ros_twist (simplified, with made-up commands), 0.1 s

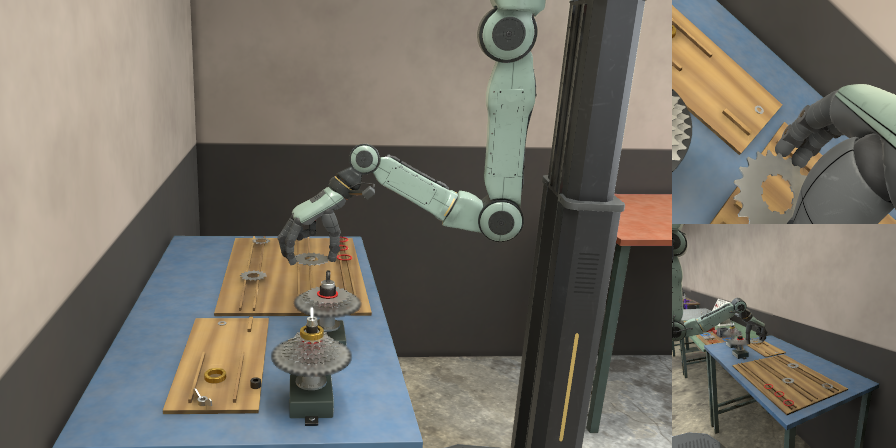R 489 41 150, 1 1 -100, 95 30 2, 78, tips 20 7 148, 31 103 150, 9 104 150, -13 50 72. Base. Camera 298 1452 678, 9 -95 -30, -99 -10 2

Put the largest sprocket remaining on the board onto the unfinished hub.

twist: {linear: {x: -0.071, y: 0.189, z: 0.135}, angular: {x: -0.02, y: 0.06, z: 0.15}}
gripper: {position: 0.063}
thumb: {thumb_x: 0.000, thumb_y: 0.000, thumb_z: 0.000}
index: {index_x: 0.000, index_y: 0.000, index_z: 0.000}
middle: {middle_x: 0.000, middle_y: 0.000, middle_z: 0.000}
ring: {ring_x: 0.000, ring_y: 0.000, ring_z: 0.000}
cmd_vel: {linear: {x: 0.000, y: 0.000}, angular: {z: 0.00}}
